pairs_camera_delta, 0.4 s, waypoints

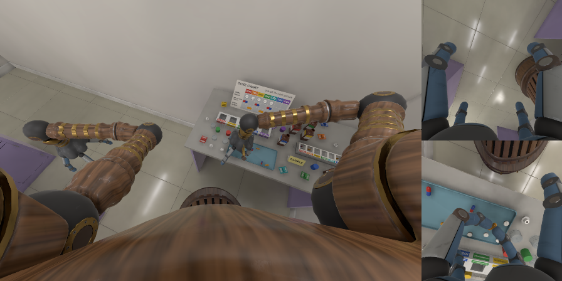R 165 53 862, 0 45 89, -68 -65 33, 6, tips 0 -12 162, 131 0 168, 0 14 162, -134 0 167. L -681 86 815, 0 44 90, 67 -66 33, 195, tips 0 110 179, 110 0 179, 0 -110 179, -110 0 179. Camera 839, 0 -44 -90

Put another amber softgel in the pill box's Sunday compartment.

R: position x=+142 y=+9 z=-58 rotation rx=+0.1 ry=+6.8 rz=+13.9 grip=-2 thumb thumb_x=+0 thumb_y=+1 thumb_z=-1 index index_x=+0 index_y=+0 index_z=+0 middle middle_x=+0 middle_y=-2 middle_z=-1 ring ring_x=-3 ring_y=+0 ring_z=-2 | L: position x=+0 y=+0 z=+0
